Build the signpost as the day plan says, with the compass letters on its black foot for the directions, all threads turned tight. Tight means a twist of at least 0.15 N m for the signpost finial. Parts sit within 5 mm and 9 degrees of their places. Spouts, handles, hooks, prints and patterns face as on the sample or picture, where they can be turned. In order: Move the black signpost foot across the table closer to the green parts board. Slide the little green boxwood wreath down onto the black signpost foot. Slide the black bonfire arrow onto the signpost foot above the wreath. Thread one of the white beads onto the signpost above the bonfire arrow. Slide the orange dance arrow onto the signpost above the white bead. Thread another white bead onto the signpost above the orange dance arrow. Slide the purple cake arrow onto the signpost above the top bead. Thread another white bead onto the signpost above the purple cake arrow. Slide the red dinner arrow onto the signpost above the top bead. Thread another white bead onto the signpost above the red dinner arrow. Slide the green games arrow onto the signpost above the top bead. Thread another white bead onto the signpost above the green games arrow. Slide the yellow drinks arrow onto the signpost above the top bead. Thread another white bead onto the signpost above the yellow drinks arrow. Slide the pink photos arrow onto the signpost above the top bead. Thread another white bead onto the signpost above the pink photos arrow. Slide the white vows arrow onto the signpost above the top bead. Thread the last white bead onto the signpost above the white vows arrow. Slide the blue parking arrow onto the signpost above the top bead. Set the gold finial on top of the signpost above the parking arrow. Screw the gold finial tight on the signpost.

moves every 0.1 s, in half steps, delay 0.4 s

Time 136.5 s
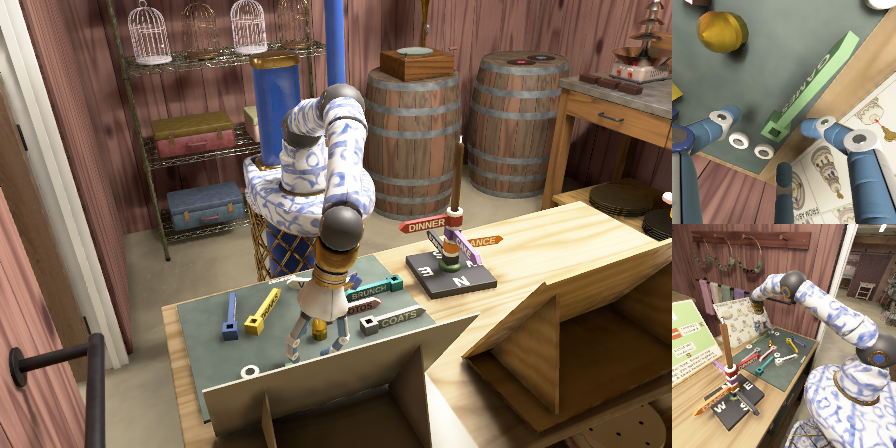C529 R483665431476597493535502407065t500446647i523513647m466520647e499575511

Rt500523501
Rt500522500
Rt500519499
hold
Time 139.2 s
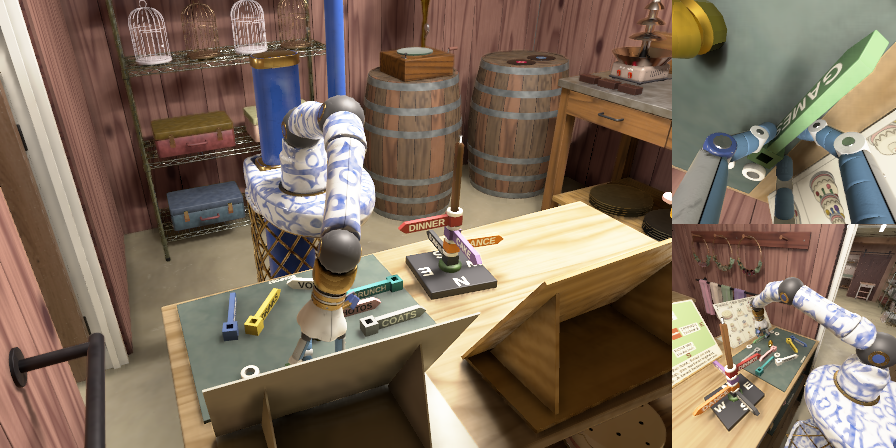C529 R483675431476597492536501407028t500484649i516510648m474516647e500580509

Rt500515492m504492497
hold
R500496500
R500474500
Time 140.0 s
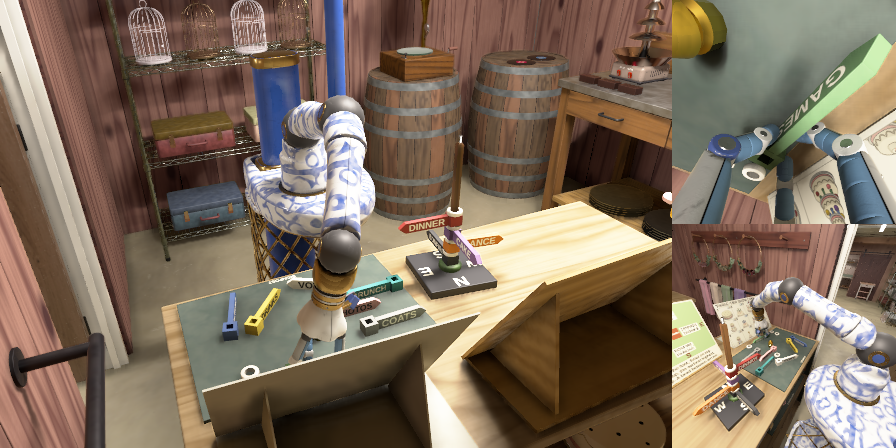C529 R483675431476597492536501407025t500487648i514511647m474516647e500579510

R526390528
R536394535
R542396541
R548402546
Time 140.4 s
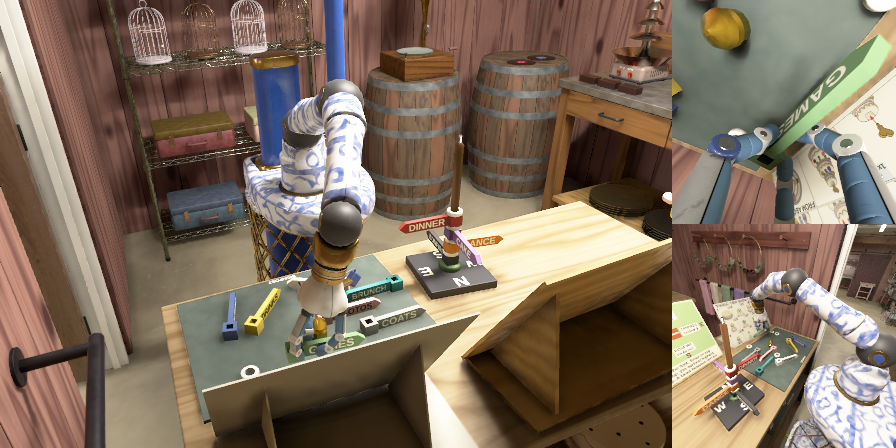C529 R485656433476597492536501407025t500487648i514511647m474516646e500567516

R551406549503502500500
R555410551
R559412555e520460553
R564418559500502500500
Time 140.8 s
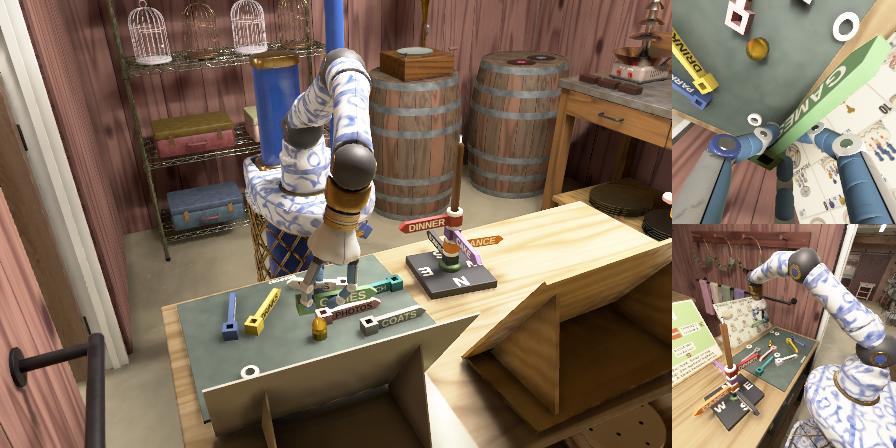C529 R492635440477597491536501407025t500487648i514511647m474516646e502555526

R565422560
R567426562
R571430564
R573434567
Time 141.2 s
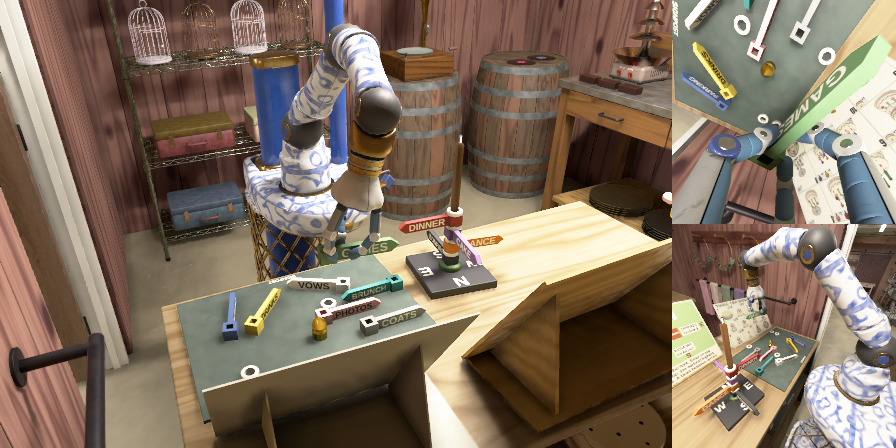C529 R503616451476597492535501406025t500487648i514511647m474516646e506546537

R576438570503502500500
R577444571
R579450570
R581456573
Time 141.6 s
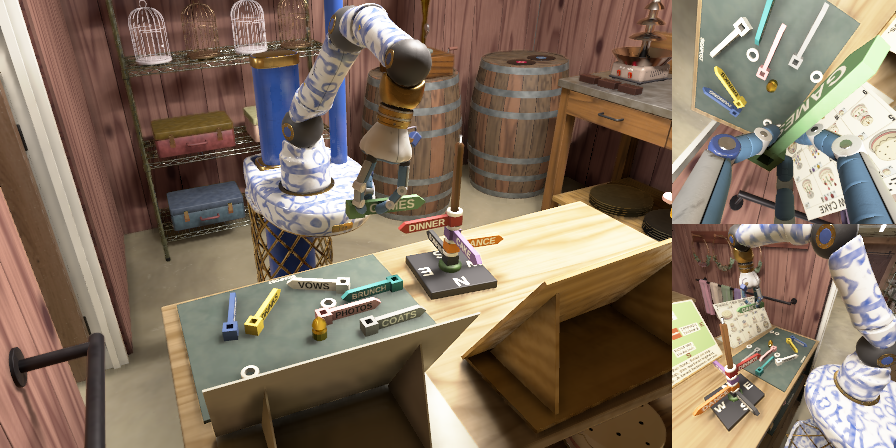C529 R517601464476597492535501406023t500487648i511511647m475516646e507540548

R581460576500502500500
R584466576
R585472578
R585482578
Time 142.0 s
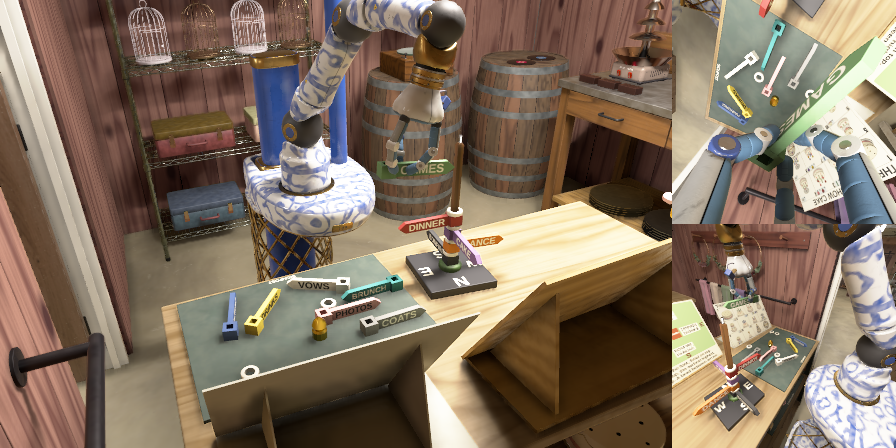C529 R533590479476597493534502406023t500487648i511511646m475516646e510537555

R585488581
R583496579
R581502576502502499500
R568508563
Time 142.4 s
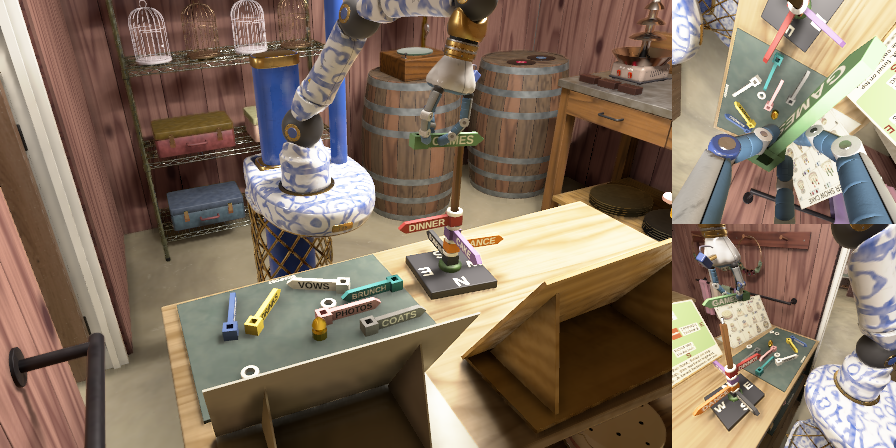C529 R550583495476597493534501406023t500487648i511511646m475516646e514538561

R547508544
R523506522
R506502508
hold
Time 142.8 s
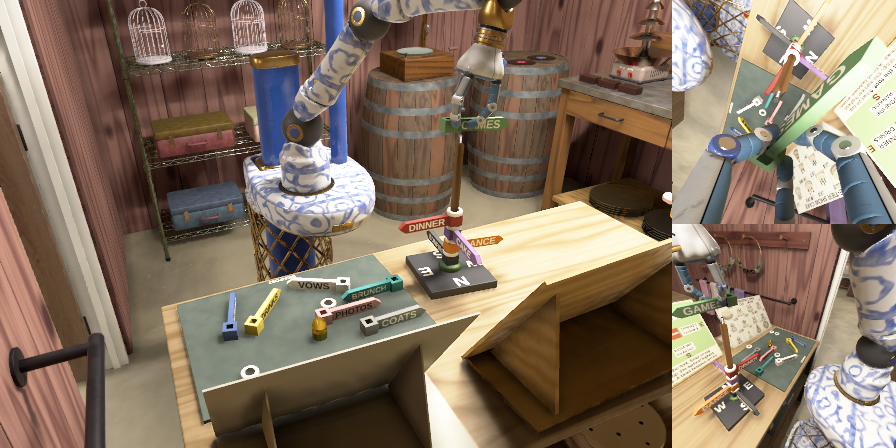C529 R567583512476597493533502406023t500487648i511511646m475516646e521540565

hold
hold
hold
R499508498509498495500
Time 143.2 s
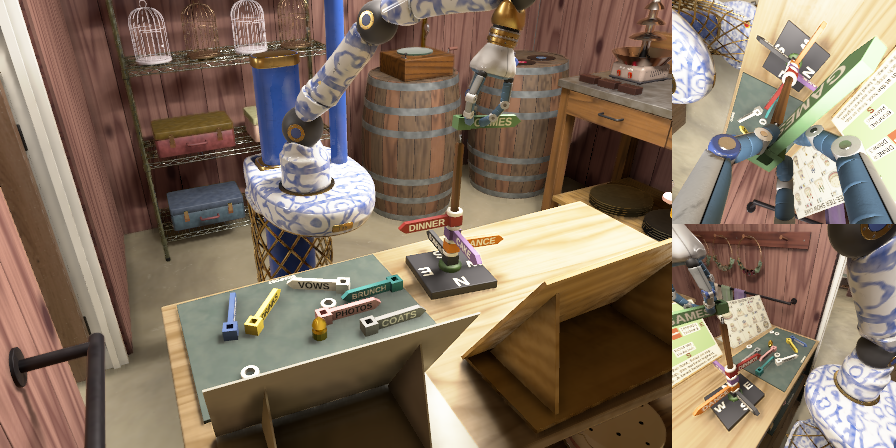C529 R571584516476597494533502406023t500487648i511511646m475516646e522541566

R499518498515496490500
R497528497512496490500
R499532498506496495500
R500532500e500498510
R500528500e503500510
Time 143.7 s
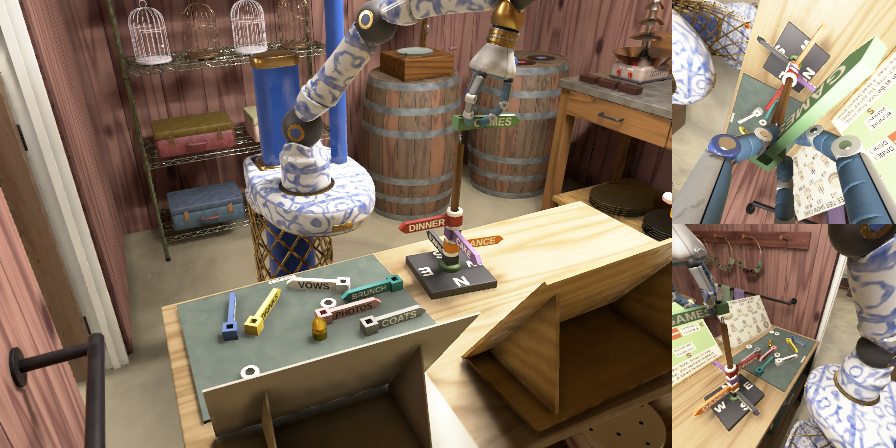C529 R571585516478598497534505406023t500487648i511511646m475516646e521541565

R498524501
R498526501
R500540500
R500558500
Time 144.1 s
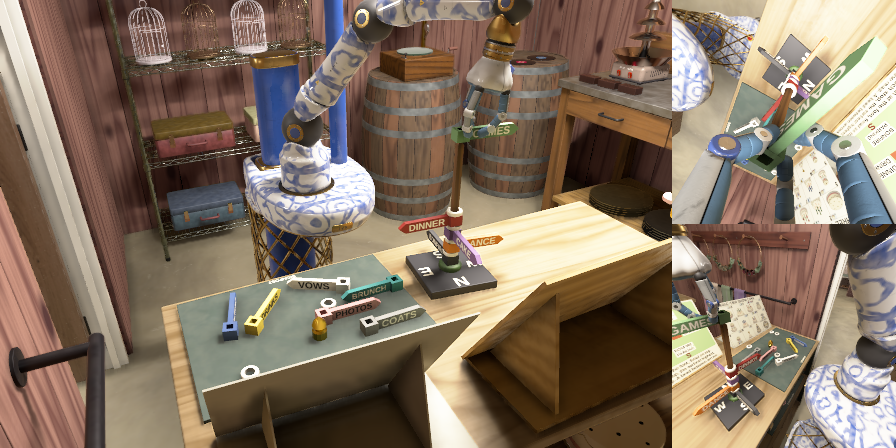C529 R571591516481598501536508407023t500487648i511511646m475516646e521540566

R500576500
R500588500
R500594500
R500594500
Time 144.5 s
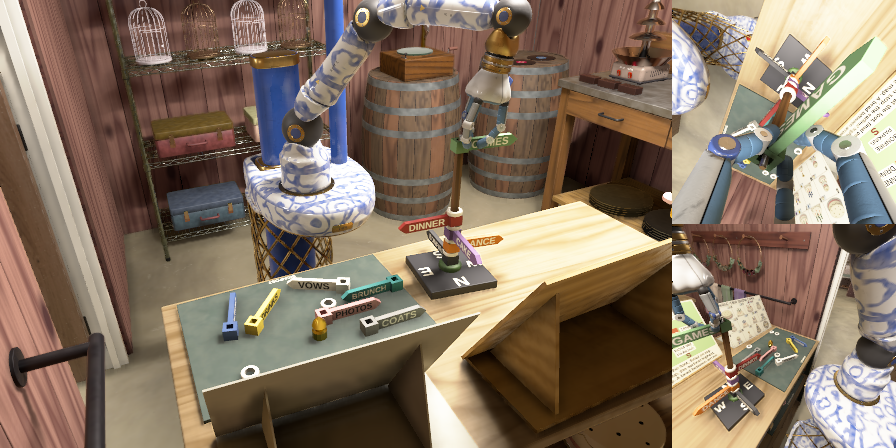C529 R571599516481598501536508407023t500487648i511511646m475516646e521540567

R500582500
R500568500
R500548500
R500530500
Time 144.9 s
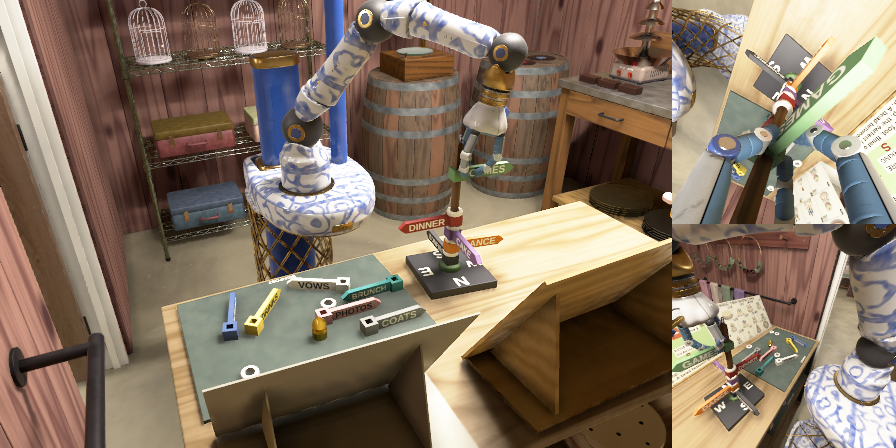C529 R571618516481598501536508407023t500487648i511511646m475516646e523542567

R498514501
R498504501500500497500
hold
hold
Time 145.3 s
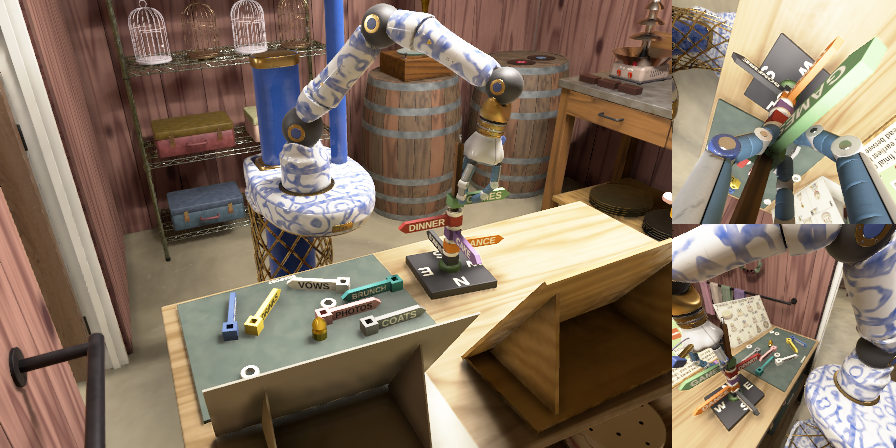C529 R572630516481598501536508407023t500487648i511511646m475515646e525544566

Rt500511495i499492498m500499500
Rt500504498i500497499
Rt500499500i501500500m499500500
R502496499t500498500i501500500
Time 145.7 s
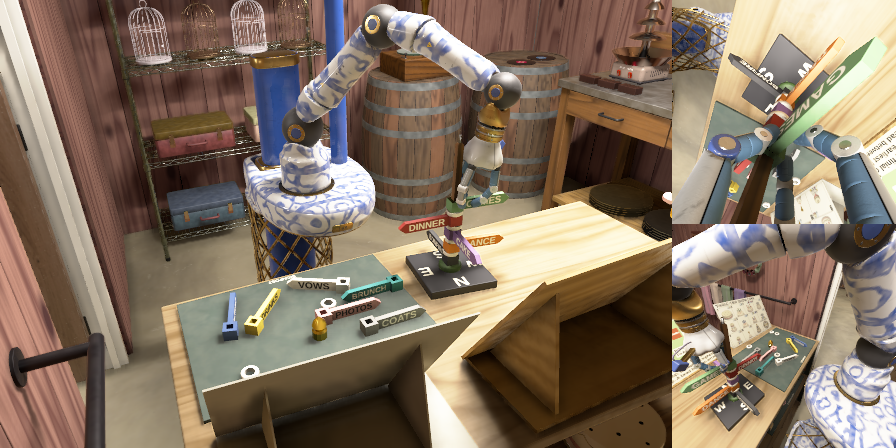C529 R572632516481598501536508407023t500487648i511511646m475516646e525544566

R513480503t500498500i502501500m498500500
R526462500t500498499i503501500m497501500
R536456478498496501500t500494499i507503500m495503500
R536468449498490504500t500486499i512504500m490505500
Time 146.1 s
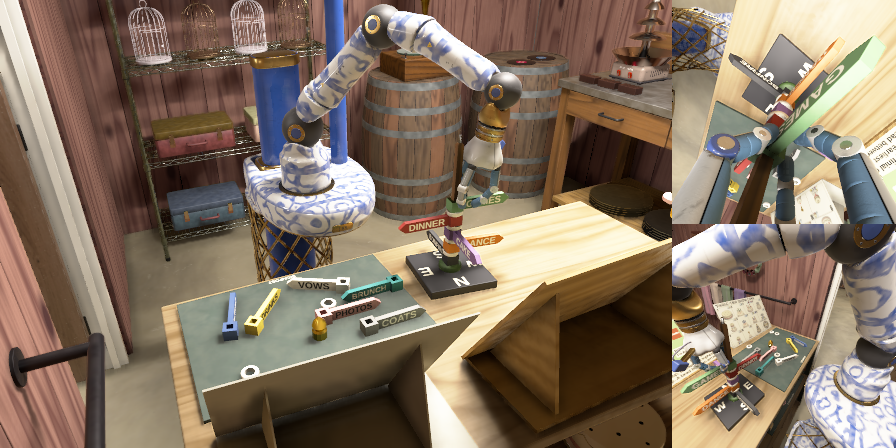C529 R572631516481598501536508407026t500485649i511512646m475517646e525544566

R519492417498482507500t500483499i515505500m487506500
R497516399496476508500t500488499i511503500m491504500
R473532395495474509500m496501500
R460538401492472509500t500499500i503500500m501499500
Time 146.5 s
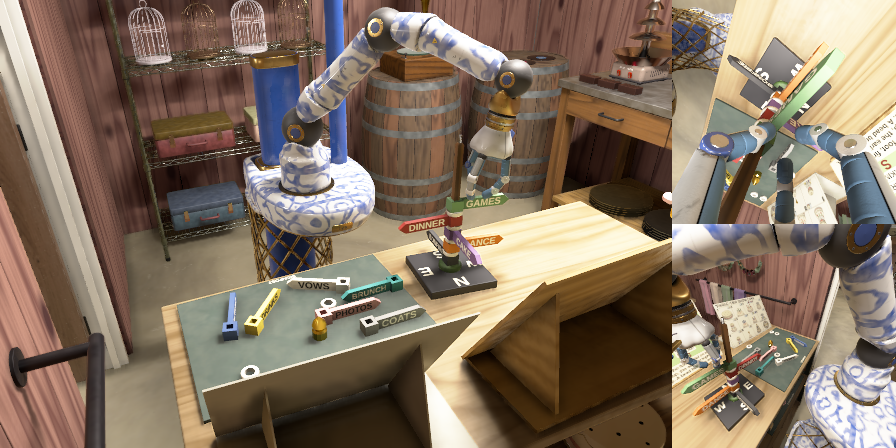C529 R578624512480598500539508408039t500477648i518514646m469519646e529548563

R446542410492472509500m503498500
R436546416492472509500m504498500e493508479
R429550421491472508500m504498500e490500485
R427550428491472508500m504498500e489496486
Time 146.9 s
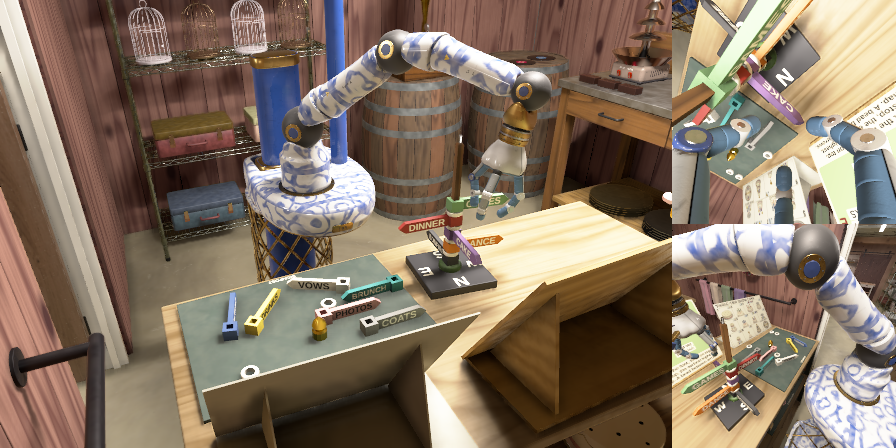C529 R574629491475596493554508416059t500466647i528517646m461522646e533557552

R424552430491472508500m504498500
R421554433491472508500m504497500
R418554435489472506500m504498500
R418554438489472506500m503498500
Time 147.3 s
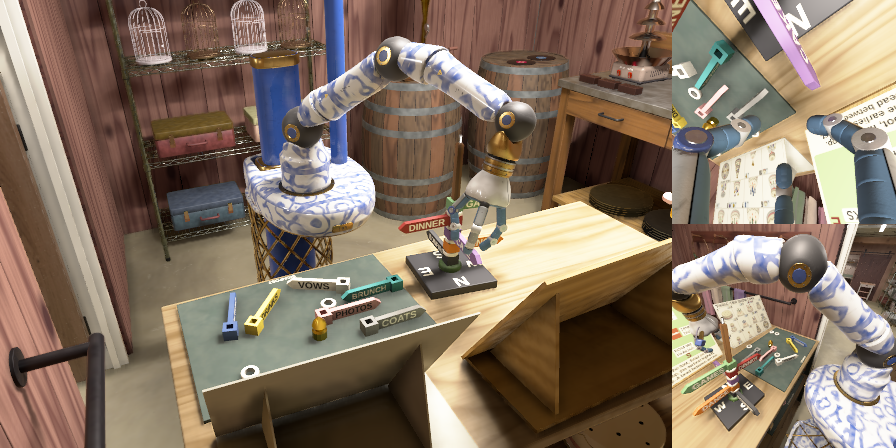C529 R561639474472594482569507428056t500466647i529517646m465520647e531559547

R418556438489472506500
R419558440488472505500
R419560440488472505500
R423558441490474503500
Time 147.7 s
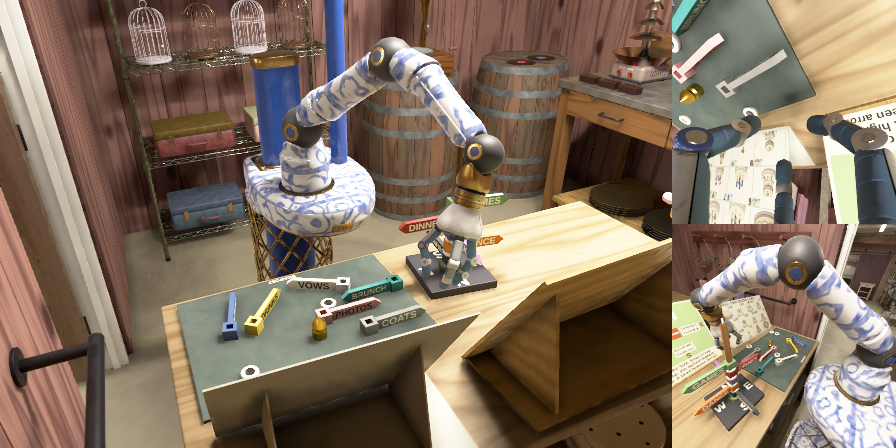C529 R545651460472591471581507442053t500466647i529517646m470517647e527558542

R438550450493482504500
R455536464496488501500
R476520481497494500500
hold
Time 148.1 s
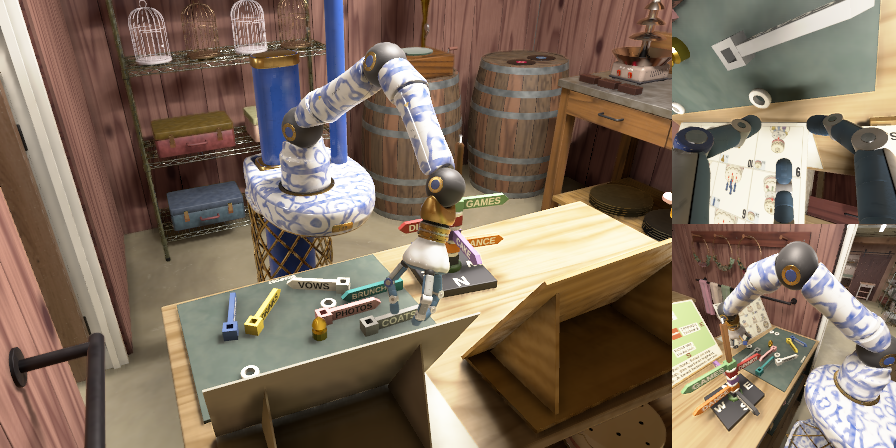C529 R529663447475588459591506458052t500466647i529517646m471517647e524561535

hold
hold
R498500501t500478500i492495502m494504500
Ri491495502
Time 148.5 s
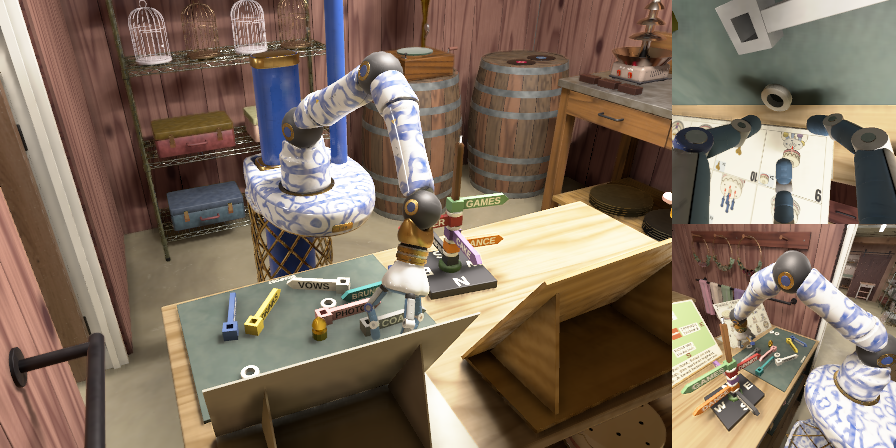C529 R523668441477587456593505463052t500466647i529517646m471517647e522564531

Ri490494501
Ri487493498
Ri486492497
Ri486492496
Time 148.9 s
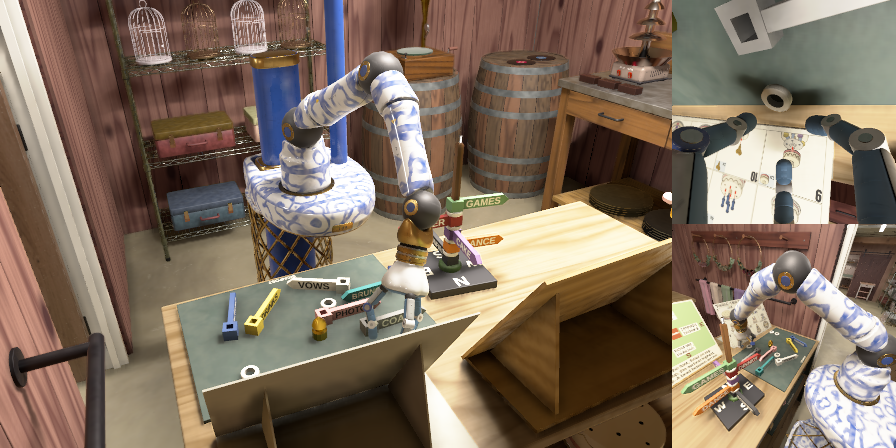C529 R523668442477587456593505463062t500450647i524514648m467519647e522563531

Ri489493496
Ri493496497
hold
hold
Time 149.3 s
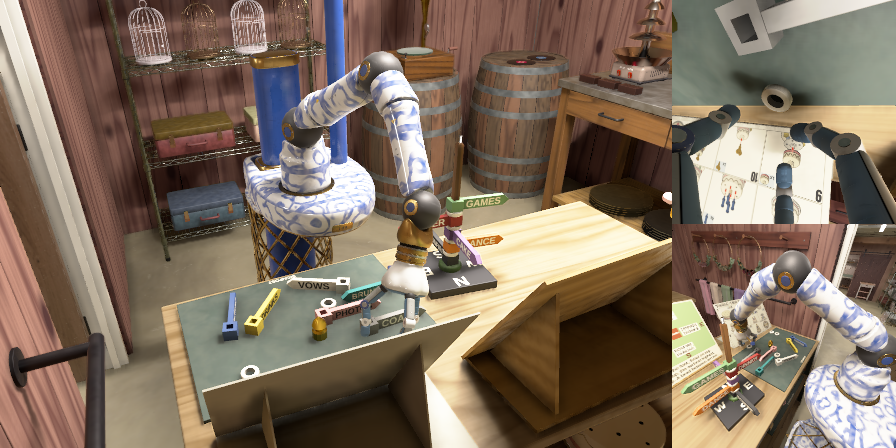C529 R523668442477587456593505463056t500444647i509505646m465521647e522563531

R500526500
R500552500
R500556500
R500538500
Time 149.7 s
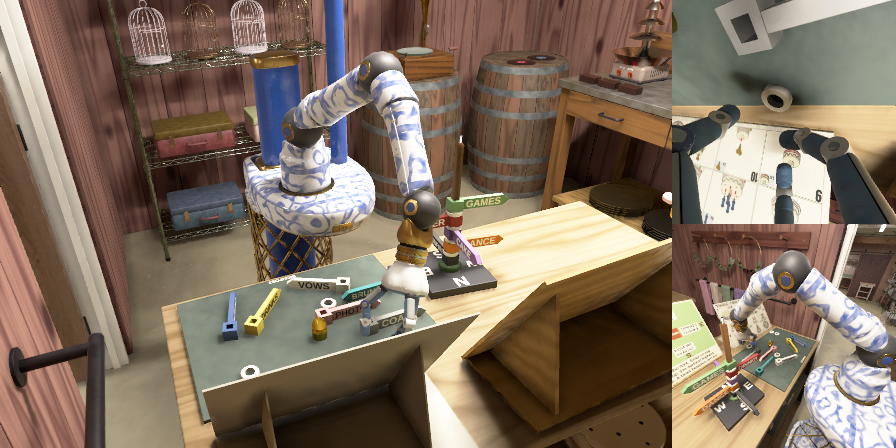C529 R523668442477587456593505463051t500444647i503502643m465521647e522563531

R500518500
hold
R500502500
hold
